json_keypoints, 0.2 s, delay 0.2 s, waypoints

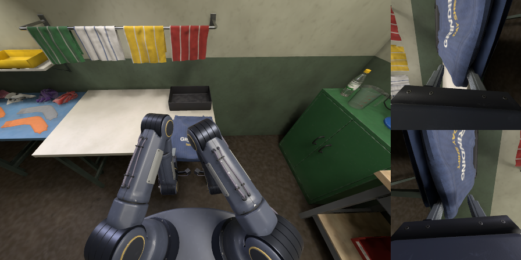R 484 -92 867, 96 2 -29, 29 0 96, 52. L 482 125 868, 96 2 -28, -28 0 -96, 52. Base. Head 0 49. Camera 51 0 1579, 66 0 -75, 0 -100 0
{"right": {"points": [368.9, -94.0, 902.3, 473.2, -92.0, 833.0, 494.1, -91.7, 902.0]}, "left": {"points": [366.4, 122.7, 901.3, 471.7, 125.1, 833.5, 491.7, 125.2, 902.8]}, "base": [0.0, 0.0, 0.000], "head": [-0.001, 0.851]}

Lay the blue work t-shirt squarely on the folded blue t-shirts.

{"right": {"points": [373.0, -94.1, 902.7, 477.0, -92.0, 832.9, 498.3, -91.7, 902.1]}, "left": {"points": [370.2, 123.2, 900.8, 475.8, 124.8, 833.3, 495.5, 125.5, 903.0]}, "base": [-0.2, 0.1, 0.000], "head": [0.001, 0.851]}
